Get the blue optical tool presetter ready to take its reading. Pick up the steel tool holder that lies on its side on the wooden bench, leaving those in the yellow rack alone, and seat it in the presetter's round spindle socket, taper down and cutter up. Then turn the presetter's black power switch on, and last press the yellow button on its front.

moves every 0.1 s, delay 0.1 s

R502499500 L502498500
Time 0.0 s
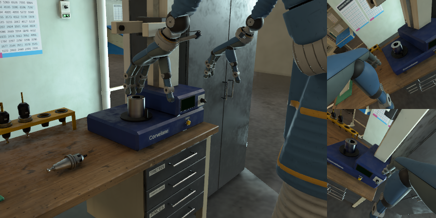C518 R577583647500600500425500566154t526483696i537667699m507668700r478668694e655427591 L491579548500600500575500434154t526517696i537333698m507332700r478331694e562425479

Li499500500m500503500
Li496500500m500531498r500517502
Li493500499m501569477r500566490
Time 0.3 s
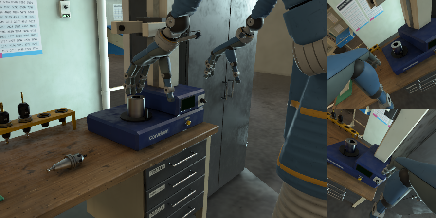C518 R578583647500600500425500566154t526483696i537667699m507668700r478668694e655427591 L491579548500600500575500434154t526517696i537333698m507333700r478331694e562425479

Li492500499m503585440r502593454
R501498499 Li494500499m503560433r504577417
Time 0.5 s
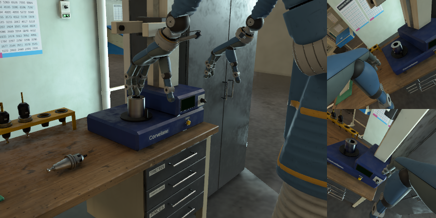C518 R578583647500600500425500566154t526483696i537667699m507668700r478668694e655427591 L491579548500600500575500434140t526517696i533334698m507370694r478359695e562425479

Lm502525454r504534428
hold
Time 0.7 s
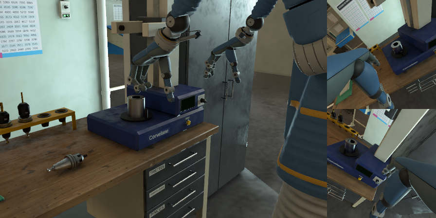C518 R578583647500600500425500566154t526483696i537667699m507668700r478668694e655427591 L491579548500600500575500434116t526517696i529333698m509418656r479418664e562425479

L501499499m500502490r500500489
Lm501500493
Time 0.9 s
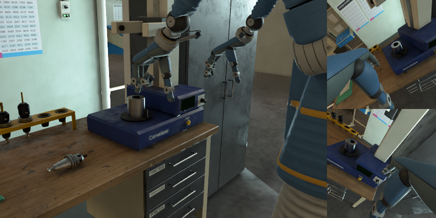C518 R578583647500600500425500566154t526483696i537667699m507668700r478668694e655427591 L491579548500600500575500434110t527518696i527334697m510430627r482435609e562425480

L500499499t500495502i499514503
L495501499499500501500t500488502i499520503
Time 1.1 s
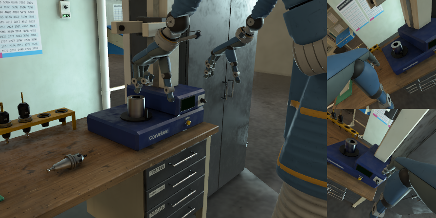C518 R578583647500600500425500566154t526483696i537667699m507668700r478668694e655427591 L491579548500600500575500434110t526518696i527334697m510430621r482435607e562425479

L486504499498500502500i500517501
L473510498497500503500t499488500i500511500
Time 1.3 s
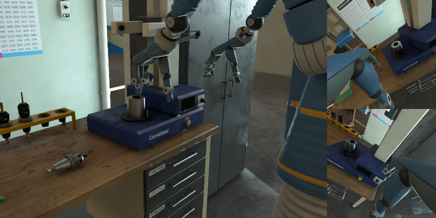C518 R578583647500600500425500566154t526483696i537667699m507668700r478668694e655427591 L491579548500600500575500434098t527512698i526347700m511430620r481435606e561425479

L460516497496500504500t500490500i500510500
L449521495495500505500t500490500i500511500
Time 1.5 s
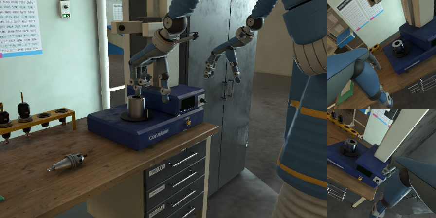C518 R578583647500600500425500566154t526483696i537667699m507668700r478668694e655427591 L487581548499600498575500434086t527504698i527355700m511430620r481435606e560426482

R501499500 L442524494494500507500t500489500i500504500
L440525494494500508500t500490500i500504500
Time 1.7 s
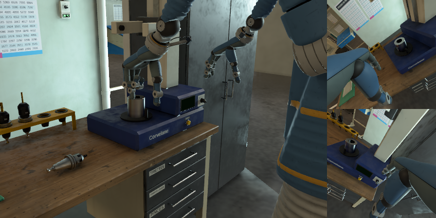C518 R578583647500600500425500566154t526483696i537667699m507668700r478668694e655427591 L481583547498600496575499434078t527499698i526360700m511430620r481435606e555430485

L440525494493500508500t500490500
L440526494494500508500t500499500i500505500m500500499
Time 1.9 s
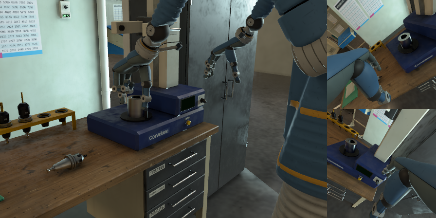C518 R577583647500600500425500566154t526483696i537667699m507668700r478668694e655427591 L468589546494599491575498434068t526491698i526364700m511430620r481435606e549435489

L441527494494500509500i500500499
L441529494494500509500t500501500i500501500
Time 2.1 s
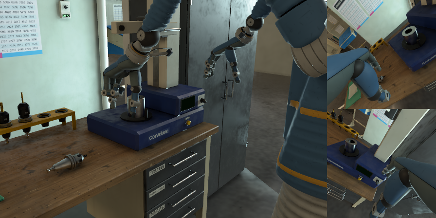C518 R577583647500600500425500566154t526483696i537667699m507668700r478668694e655426591 L458594544491599487575498434062t527487698i526367700m511430620r481435606e544440494

L442530495494500509500t501490500i501508500m500500497r500500497
L442531495493500509500t500496499i500499500m500500501r500500501
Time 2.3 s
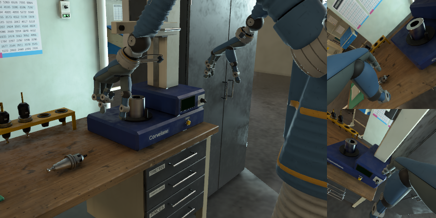C518 R577583647500600500425500566154t526483696i537667699m507668700r478668694e655426591 L448599543488598483575498434064t526489698i526367699m511430619r481435606e539447498

L443532495494500509500t500498500i500497500m500500501r500500501
L444534495494500510500
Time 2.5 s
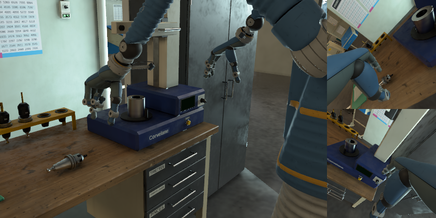C518 R577583647500600500425500566154t526483696i537667699m507668700r478668694e655426591 L438604542485597479575497434055t527482698i527371700m511430618r481435605e535454502

L446537495494500510500
L449541496494500510500
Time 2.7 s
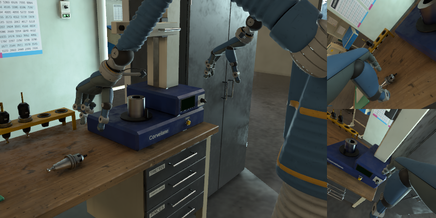C518 R577583647500600500425500566154t526483696i537667699m507668700r478668694e655426591 L428610541482595475575497434060t527484698i527366700m511430619r481435606e530462507

L454544497494501510500
L462546497494501509500
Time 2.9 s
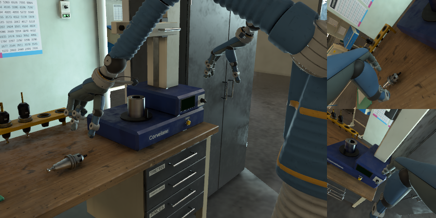C518 R577583647500600500425500566154t526483696i537667699m507668700r478668694e655426591 L421615540479594472575497434060t527484698i527366700m511430619r481435606e526472511

L472544498495501509500
L484535499
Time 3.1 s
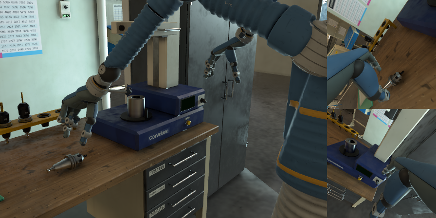C518 R577583647500600500425500566154t526483696i537667699m507668700r478668694e655426591 L411625539475591468575497434060t527484698i527366700m511430620r481435606e524482515

L494524500498501506500
L500511501
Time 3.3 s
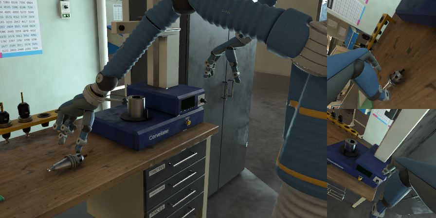C518 R577583647500600500425500566154t526483696i537667699m507668700r478668694e655426591 L406632538473590465575498434060t527484698i527366700m511430620r481435606e523491519

hold
hold
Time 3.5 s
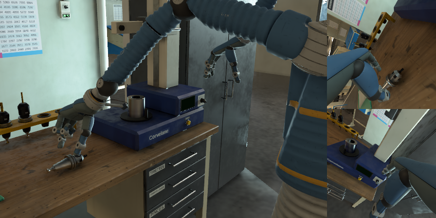C518 R577583647500600500425500566154t526483696i537667699m507668700r478668694e655426591 L406635538471589465575499434060t527484698i527366700m511430620r481435606e523495522

hold
hold
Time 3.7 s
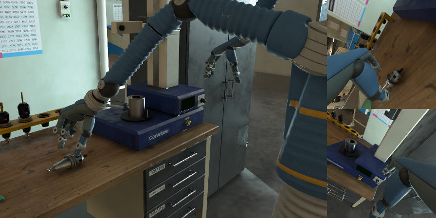C518 R578583647500600500425500566154t526483696i537667699m507668700r478668694e655426591 L406635538469588465575500434060t527484698i527366700m511430620r481435606e524495523

hold
hold
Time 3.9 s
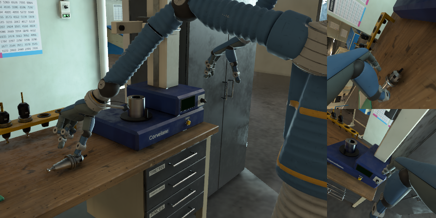C518 R578583647500600500425500566154t526483696i537667699m507668700r478668694e655426591 L406636538469588465575500434060t527484698i527366700m511430620r481435606e524496523

L502496500
L503495500
